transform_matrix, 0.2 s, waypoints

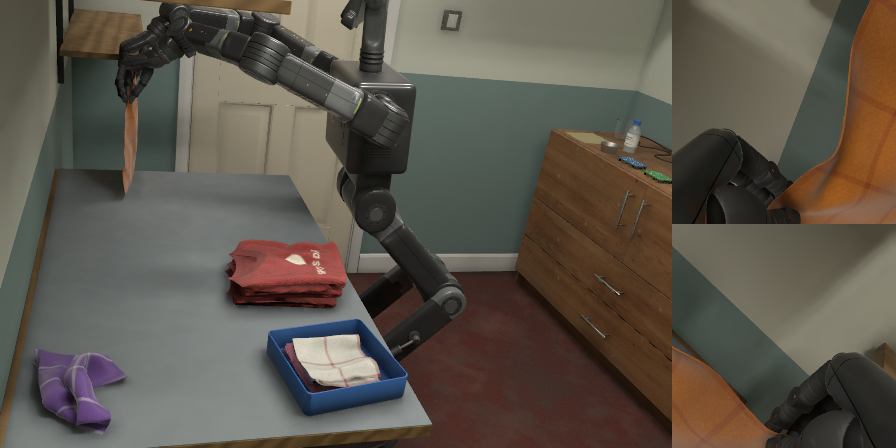R 632 -278 277, 9 6 -99, 96 26 11, 0, tips 14 42 125, 23 51 126, 3 49 126, -12 47 121, -23 49 109. L 631 -55 276, 24 28 -93, -90 43 -10, 0, tips 14 -45 124, 23 -54 127, 4 -52 126, -12 -47 121, -27 -49 109. Base. Camera 583 1817 784, -26 -88 -40, -97 23 13
right matrix: -0.260 0.961 0.094 0.632 0.965 0.255 0.065 -0.278 0.038 0.108 -0.993 0.277; gripper: 0.000; thumb: 0.014 0.042 0.125; index: 0.023 0.051 0.126; middle: 0.003 0.049 0.126; ring: -0.012 0.047 0.121; little: -0.023 0.049 0.109
left matrix: -0.372 -0.896 0.240 0.631 -0.856 0.432 0.284 -0.055 -0.358 -0.100 -0.928 0.276; gripper: 0.000; thumb: 0.014 -0.045 0.124; index: 0.023 -0.054 0.127; middle: 0.004 -0.052 0.126; ring: -0.012 -0.047 0.121; little: -0.027 -0.049 0.109
base: 0.000 0.000 0.000

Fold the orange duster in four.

right matrix: -0.249 0.964 0.095 0.631 0.967 0.243 0.076 -0.283 0.050 0.111 -0.993 0.277; thumb: 0.018 0.064 0.116; index: 0.020 0.038 0.120; middle: 0.004 0.042 0.122; little: -0.027 0.050 0.109
left matrix: -0.371 -0.896 0.243 0.630 -0.858 0.431 0.278 -0.057 -0.354 -0.106 -0.929 0.276; thumb: 0.017 -0.065 0.116; index: 0.020 -0.039 0.121; middle: 0.004 -0.046 0.123; little: -0.027 -0.050 0.109
